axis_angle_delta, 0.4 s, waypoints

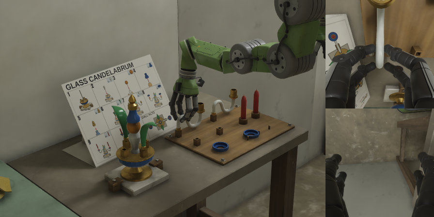R 389 -425 975, 0 0 -100, 6 100 0, 126, tips 18 -74 147, 18 74 147, -18 74 147, -18 -74 147. L 577 163 865, 0 19 -98, -100 1 0, 11, tips 19 13 147, 18 -14 147, -18 -14 147, -18 16 146. Base. Camera -709 1431 1692, 68 -62 -40, -68 -73 -3

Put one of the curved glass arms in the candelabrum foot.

right position: 0.0 0.0 0.0; index: 0.0 0.0 0.0; middle: 0.0 0.0 0.0; ring: 0.0 0.0 0.0
left position: 0.0 0.0 0.0; gripper: 0.8; thumb: 0.0 -0.2 -0.2; index: 0.0 0.4 -0.2; middle: 0.0 0.4 -0.1; ring: 0.0 -0.7 0.0
base: 0.0 0.0 0.0
